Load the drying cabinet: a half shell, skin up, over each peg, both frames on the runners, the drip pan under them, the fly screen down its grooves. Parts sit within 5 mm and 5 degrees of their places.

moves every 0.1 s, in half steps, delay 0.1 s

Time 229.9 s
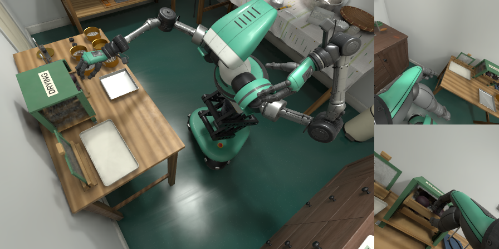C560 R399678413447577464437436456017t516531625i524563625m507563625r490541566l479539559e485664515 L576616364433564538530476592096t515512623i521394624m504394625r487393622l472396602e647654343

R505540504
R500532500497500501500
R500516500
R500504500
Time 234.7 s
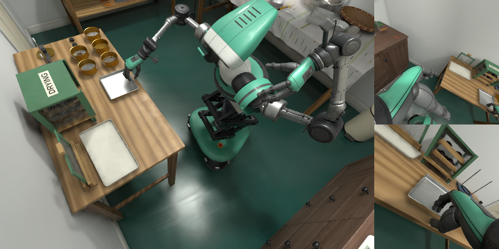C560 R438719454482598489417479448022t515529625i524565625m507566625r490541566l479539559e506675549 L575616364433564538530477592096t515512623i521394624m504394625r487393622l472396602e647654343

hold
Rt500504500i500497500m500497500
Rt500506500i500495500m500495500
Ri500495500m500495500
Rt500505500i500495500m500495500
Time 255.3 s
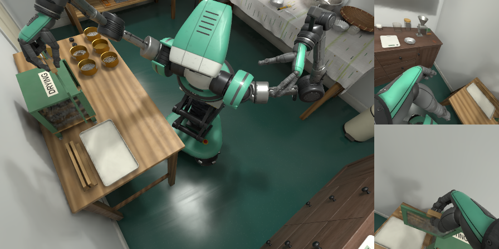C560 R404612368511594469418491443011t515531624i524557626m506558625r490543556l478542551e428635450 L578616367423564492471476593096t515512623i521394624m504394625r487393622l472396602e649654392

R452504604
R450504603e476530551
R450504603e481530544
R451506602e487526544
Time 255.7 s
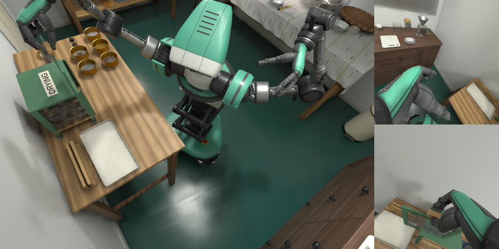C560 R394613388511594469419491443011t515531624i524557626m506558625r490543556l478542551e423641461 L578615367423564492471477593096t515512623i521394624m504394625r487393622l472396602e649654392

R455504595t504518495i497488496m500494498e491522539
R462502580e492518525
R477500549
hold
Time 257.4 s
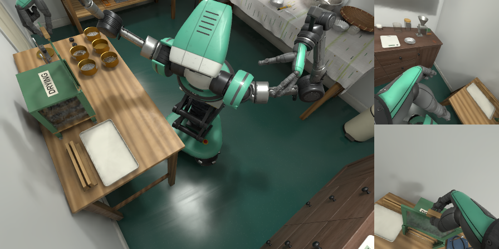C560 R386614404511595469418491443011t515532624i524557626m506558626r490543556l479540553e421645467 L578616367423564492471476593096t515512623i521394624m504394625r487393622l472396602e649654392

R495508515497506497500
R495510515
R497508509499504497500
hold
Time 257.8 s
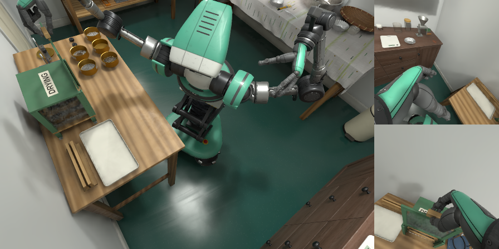C560 R385616406512594468417492445011t515532624i524557626m506558626r490543556l479540553e421647469 L578615367423564492471477593096t515512623i521394624m504394625r487393622l472396602e649654392

hold
hold
hold
R501504503
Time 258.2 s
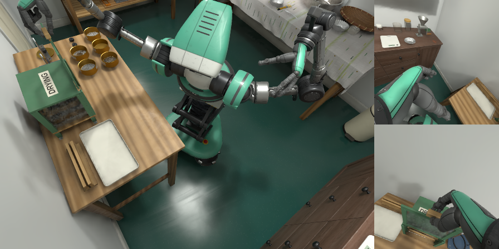C560 R385616406512594468416492446011t515532624i524557626m506558626r490543556l479540553e421647469 L578616367423564492471476593096t515512623i521394624m504394625r487393622l472396602e649654392

R501510503499502502500
R499514502
R500514500
R500514500
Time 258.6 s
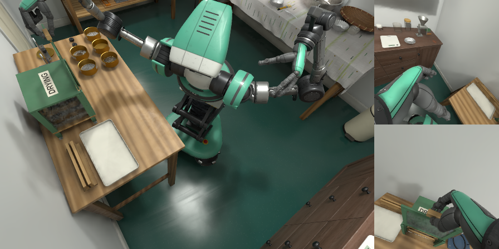C560 R385619407511594467416491446011t515532624i524557626m506558626r490543556l479540553e420650471 L578616367423564492471477593096t515512623i521394624m504394625r487393622l472396602e649654392

R500512500
R500508500
hold
hold
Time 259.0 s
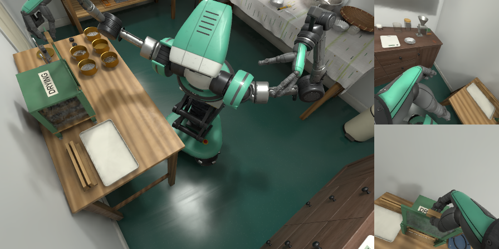C560 R385621406511594467416491446011t515532624i524557626m506558626r490543556l479540553e419651472 L578616367423564492471476593096t515512623i521394624m504394625r487393622l472396602e649654392

hold
R502524501
R500550500
R500568500
R500570500
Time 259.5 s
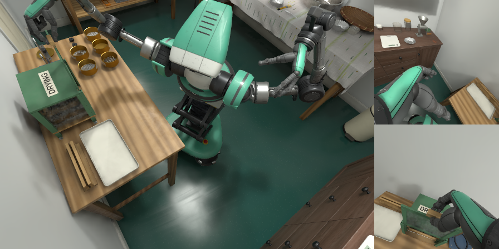C560 R385627406511594468416491446011t515532624i524557626m506558626r490543556l479540553e418658477 L578616367423564492471476593096t515512623i521394624m504394625r487393622l472396602e649654392

R500570500
R500570500503500499500
R501570498
R501570498
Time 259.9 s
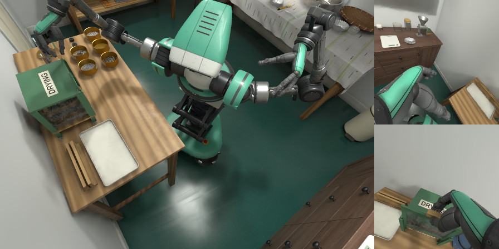C560 R385641406511594468416492446011t515532624i524557626m506558626r490543556l479540553e418667484 L578616367423564492471476593096t515512623i521394624m504394625r487393622l472396602e649654392

R500570500
R502570501
R502560501500500500500
R500548500
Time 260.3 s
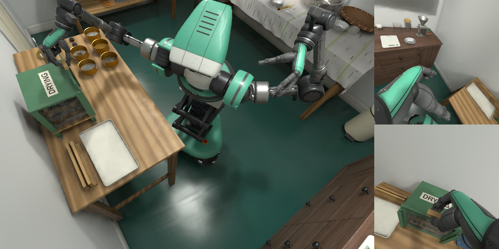C560 R385657406511594468416492446011t515532624i524558626m507558626r490543556l479540553e420674491 L578616367423564492471477593096t515512623i521394624m504394625r487393622l472396602e649654392

R500534500
R500524500
R502512501
hold
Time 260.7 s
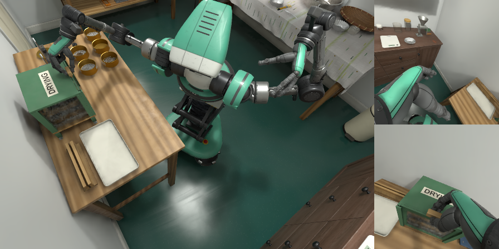C560 R385662406511594468416492446011t515532624i524558626m507558626r490543556l479540553e421676494 L578616367423564492471476593096t515512623i521394624m504394625r487393622l472396602e649654392

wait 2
Rt501509498i499495499m500497499l500499501
Rt500501500i500499500m500499500l500500501
Rt500499500i500501500m500501500l500501500
Rt500498500i500501500m500501500l500501500
Rt500498499i500502499m500502499
R500500500t500497500i500503500m500503500
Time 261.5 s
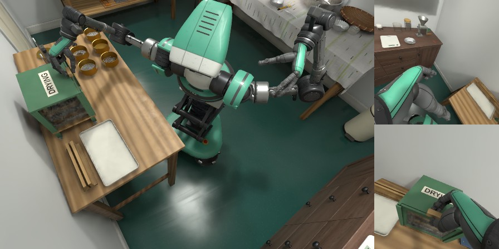C560 R385662406511594468416492446015t515530624i525560627m507560626r490543556l478540553e421676494 L578616367423564492471476593096t515512623i521394624m504394625r487393622l472396602e649654392

Rt500492500i499511499m500509500r500498503l501500502
Rt500494500i499510499r500499503l500500503
Rt500497500i499506499r500498507l500500503
Rr500499504l500500503
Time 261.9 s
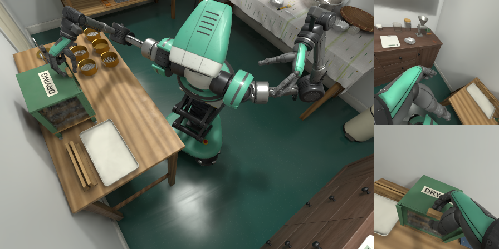C560 R385662406511594468416492446031t515524624i524570625m507569626r490542559l478540556e421676494 L578616367423564492471476593096t515512623i521394624m504394625r487393622l472396602e649654392

hold
Rm500500499r500500502
R500488500l501500501
R500470500r500500502l501500501
R508450507r500500502
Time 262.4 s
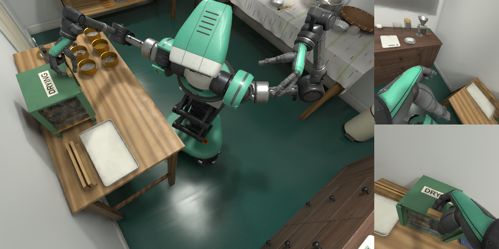C560 R385661406511594468416492446030t515524624i523569625m507569625r490541563l478540558e421675493 L578616367423564492471477593096t515512623i521394624m504394625r487393622l472396602e649654392

R525440515l500499501
R545438530
R562442540r500499501
R567450544
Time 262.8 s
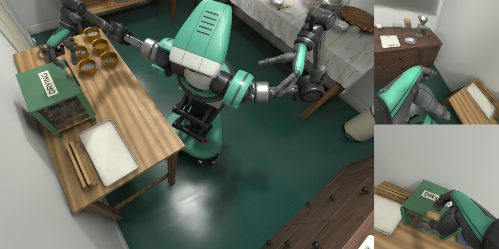C560 R391650410511594468416492446030t515524624i523569625m507569625r490541565l478539559e420672491 L578616367423564492471476593096t515512623i521394624m504394625r487393622l472396602e649654392

R562458540
R543472529
R521486513
R505496504
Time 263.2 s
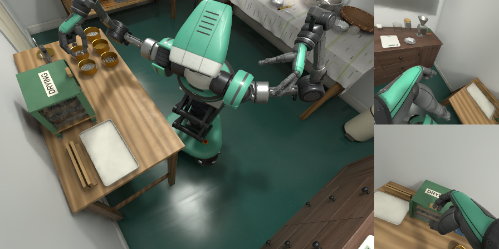C560 R402643417511594468416492447030t515524624i523569625m507569625r490540566l478539559e420671491 L578616367423564492471477593096t515512623i521394624m504394625r487393622l472396602e649654392

hold
hold
hold
hold
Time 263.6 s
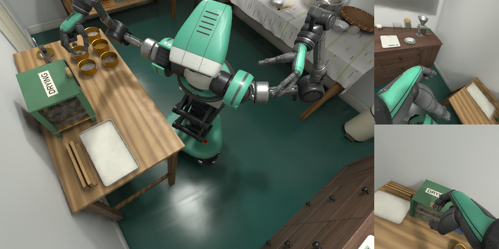C560 R402642417511594468416492446030t515524624i523569625m507569625r490540566l478539559e420671491 L578616367423564492471476593096t515512623i521394624m504394625r487393622l472396602e649654392

hold
hold
hold
hold
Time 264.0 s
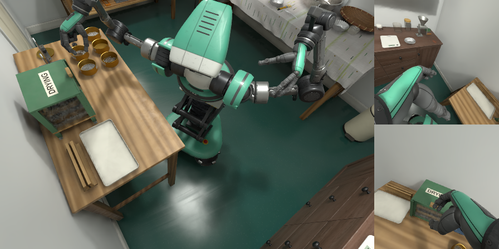C560 R402642417511594468416492446030t515524624i523569625m507569625r490540566l478539559e420671491 L578616367423564492471476593096t515512623i521394624m504394625r487393622l472396602e649654392

hold
hold
hold
hold
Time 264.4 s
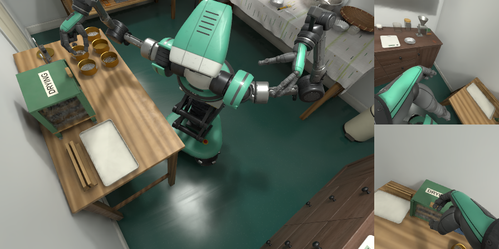C560 R402642417511594468416492446030t515524624i523569625m507569625r490540566l478539559e420671491 L578616367423564492471476593096t515512623i521394624m504394625r487393622l472396602e649654392

done
